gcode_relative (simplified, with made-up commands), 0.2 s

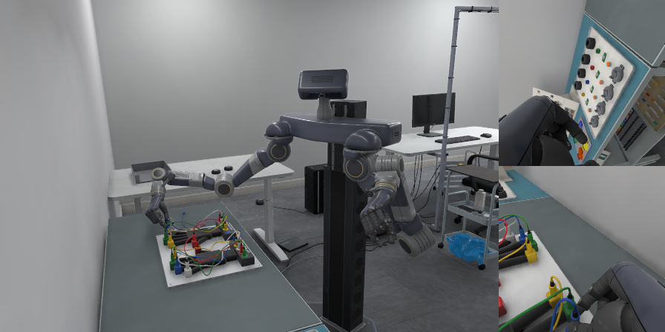R 552 -419 842, -18 53 -83, 94 34 1, 0, tips 14 35 125, 16 57 127, 7 44 64, -10 42 57, -22 42 52. L 321 446 995, 20 61 -77, -95 31 0, 11, tips 15 -28 124, 15 -66 126, 6 -43 74, -10 -40 66, -22 -39 60. Base. Camera 1158 919 1451, -61 -76 -25, -77 63 -4

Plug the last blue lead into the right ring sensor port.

T1 G91 G1 X-0.1 Y-0.5 Z-5.0 A-0.5 B0.0 C0.0 S0.0
T1 M100 (thumb) 0.2 3.4 -1.7
T1 M100 (index) 0.6 -2.9 -0.8
T2 G91 G1 X0.0 Y0.0 Z0.0 A0.0 B0.0 C0.0 S11.3
